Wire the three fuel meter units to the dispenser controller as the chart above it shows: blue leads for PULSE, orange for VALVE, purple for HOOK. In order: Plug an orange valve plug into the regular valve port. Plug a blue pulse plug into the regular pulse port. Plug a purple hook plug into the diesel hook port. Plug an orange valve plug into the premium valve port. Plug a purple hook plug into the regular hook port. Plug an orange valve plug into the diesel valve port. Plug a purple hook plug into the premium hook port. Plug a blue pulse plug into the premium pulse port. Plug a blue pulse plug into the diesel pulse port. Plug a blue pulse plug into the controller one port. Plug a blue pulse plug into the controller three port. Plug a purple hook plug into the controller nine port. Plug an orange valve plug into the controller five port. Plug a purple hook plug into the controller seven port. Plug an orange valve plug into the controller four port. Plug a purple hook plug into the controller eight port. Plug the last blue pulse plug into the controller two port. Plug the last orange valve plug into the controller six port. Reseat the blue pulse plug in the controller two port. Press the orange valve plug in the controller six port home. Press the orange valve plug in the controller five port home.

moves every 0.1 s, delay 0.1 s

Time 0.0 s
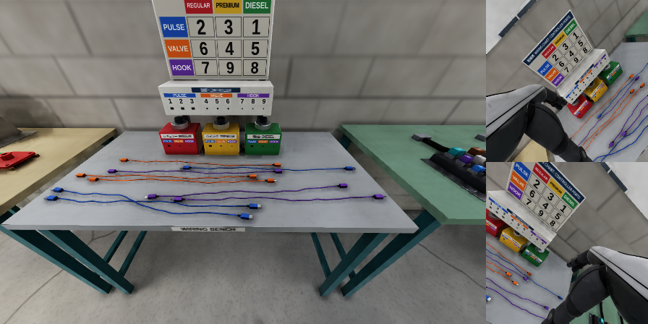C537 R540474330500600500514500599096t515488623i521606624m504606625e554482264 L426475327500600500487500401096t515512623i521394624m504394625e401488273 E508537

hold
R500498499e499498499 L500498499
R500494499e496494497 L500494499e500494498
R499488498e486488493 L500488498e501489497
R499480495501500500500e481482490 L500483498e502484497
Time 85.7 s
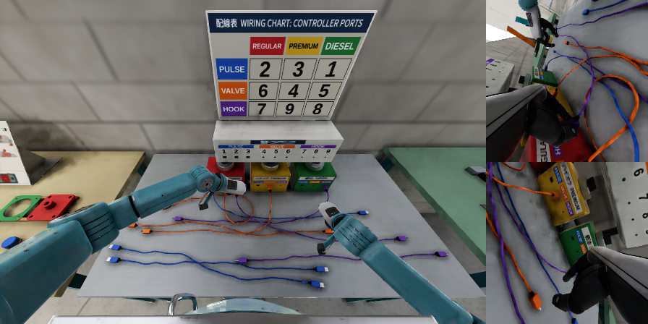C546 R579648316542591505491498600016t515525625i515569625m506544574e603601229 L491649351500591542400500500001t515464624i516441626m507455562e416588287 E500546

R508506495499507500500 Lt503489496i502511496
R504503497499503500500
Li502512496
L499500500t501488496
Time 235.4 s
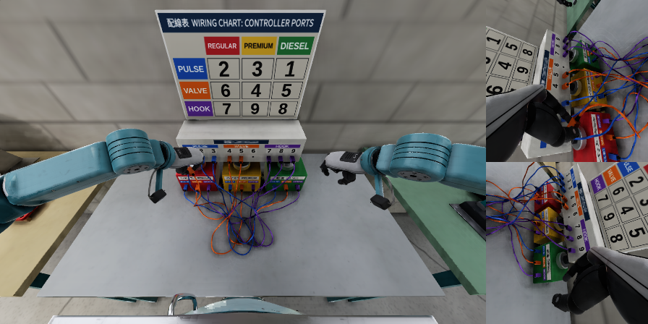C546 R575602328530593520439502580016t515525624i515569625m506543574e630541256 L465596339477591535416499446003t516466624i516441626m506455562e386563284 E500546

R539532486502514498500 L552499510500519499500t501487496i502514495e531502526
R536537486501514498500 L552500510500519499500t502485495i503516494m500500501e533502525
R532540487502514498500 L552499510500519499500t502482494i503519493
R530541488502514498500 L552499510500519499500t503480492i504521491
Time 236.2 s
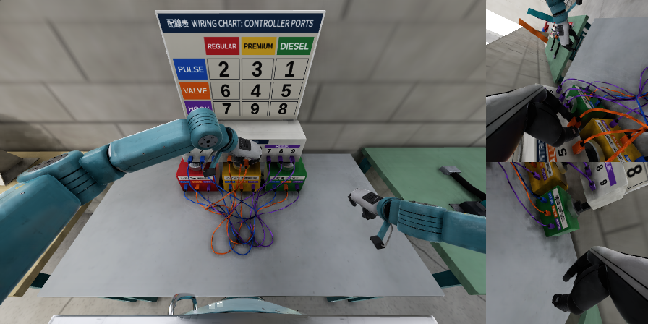C546 R599630318540591512470500595016t515525624i515569625m506543574e632547246 L505599348497591542400499495002t515465624i516442625m506455563e417563302 E500546

R504507498 L510521518t505475490
L501516511
hold
L500501501t503481493i503518493m500500499
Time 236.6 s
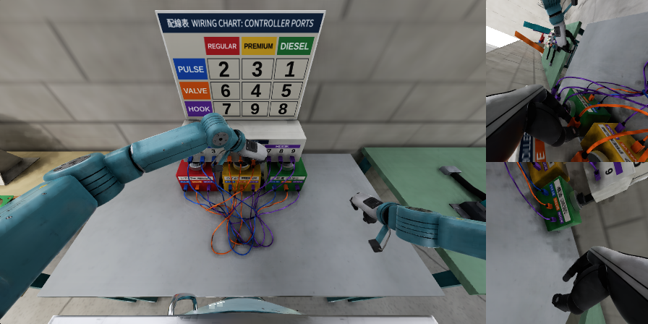C546 R600632317541591511472501596016t515525624i515569625m506543574e632547246 L508605353500591542400500500002t515465624i516442625m506455563e421565302 E500546

Lt503488496i502511496
R500500500
hold
Lt501488496
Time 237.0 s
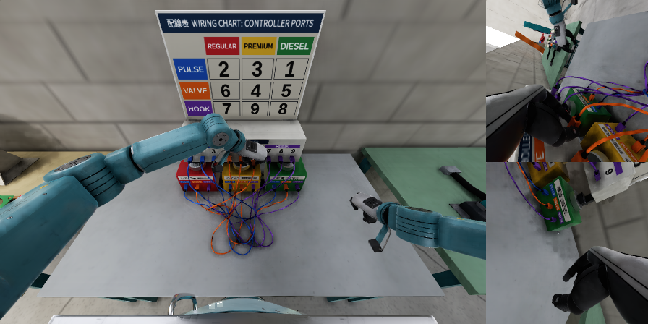C546 R600632317541591511472501596016t515525624i515569625m506543574e632547246 L508605353500591542400500500003t517466624i516441625m506455562e421565302 E500546

hold
hold
hold
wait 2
L500500503499501500500
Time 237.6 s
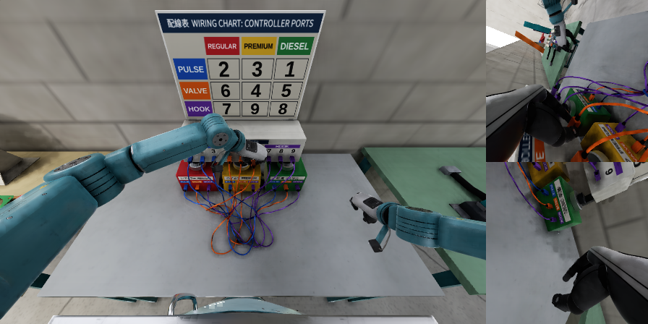C546 R600632317541591511472501596016t515525624i515569625m506543574e632547246 L508605353500591542400500500003t516466624i516441625m506455562e421565302 E500546

L500500506
L500500507
L500500507
L500500507
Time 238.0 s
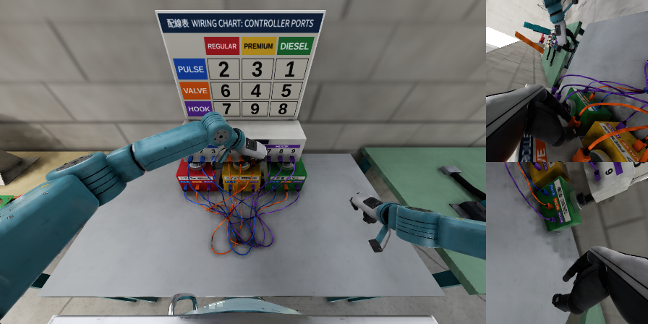C546 R600632317541591511472501596016t515525624i515569625m506543574e632547246 L508605355501591541400500501003t516466624i516441625m506455562e422565303 E500546

L500500506
hold
Lt501486496i502515495m500500501
Lt501483495i503517494
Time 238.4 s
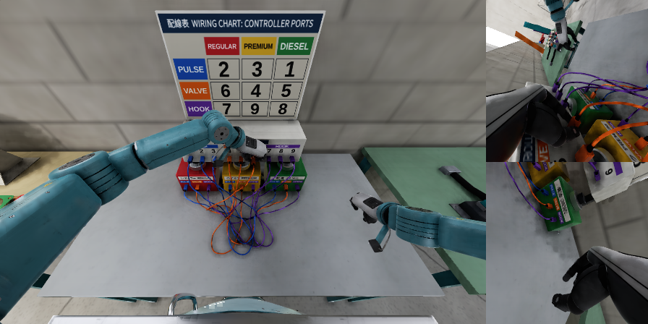C546 R600632317541591511472501596016t515525624i515569625m506543574e632547246 L508605357501591541400500501003t517466624i516441625m506455562e423565303 E500546

Lt501481493i503520492
Lt501478492i504522491
Lt501476490i504524489
Lt502475490i505525489
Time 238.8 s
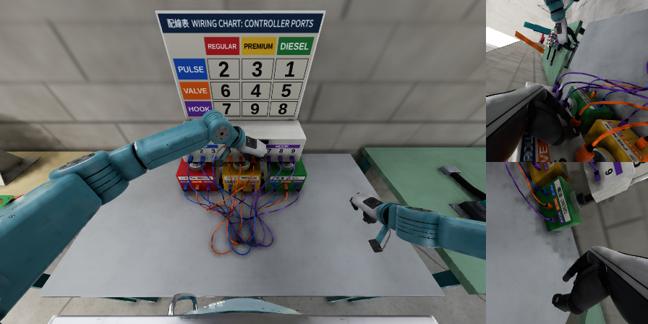C546 R600632317541591511472501596016t515525624i515569625m506543574e632547246 L508605357501591541400501501002t517465624i516441625m506455563e423565303 E500546

L499500503500502500500t502473488i505528487
L499500504500504500500t502472488i504529486
L498500506500506500500
L498501507500506500500
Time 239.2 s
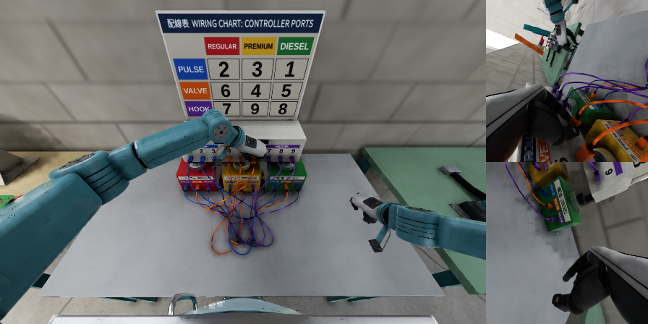C546 R600632317541591511472501596016t515525624i515569625m506543574e632547246 L508605358503591541400501505002t517465624i516442625m506455563e423564303 E500546

L498501507501506500500
L498501507501505500500
L498501508500504500500
L498501508500504500500
